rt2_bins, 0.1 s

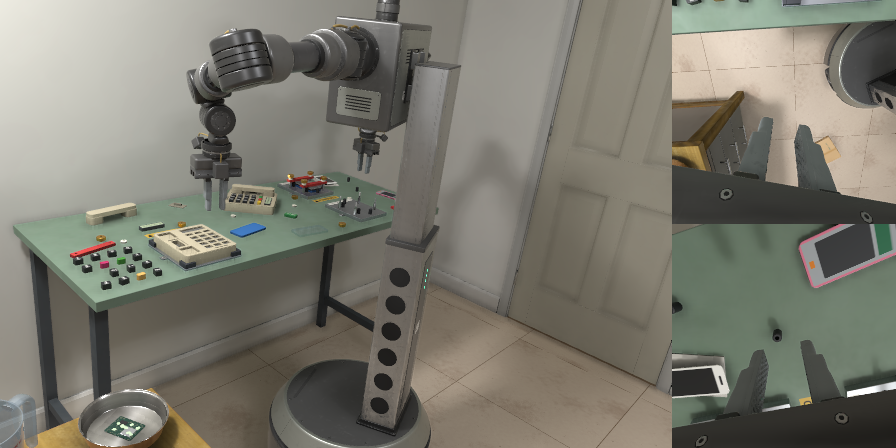R 250 -615 99, 0 1 -100, -90 44 0, 33. L 278 471 236, -1 0 -100, -65 -76 1, 23. Base. Camera -413 1575 692, 31 -89 -35, -93 -36 10

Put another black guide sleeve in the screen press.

0 128 128 128 128 128 128 178 128 128 128 128 128 128 202 128 128 130
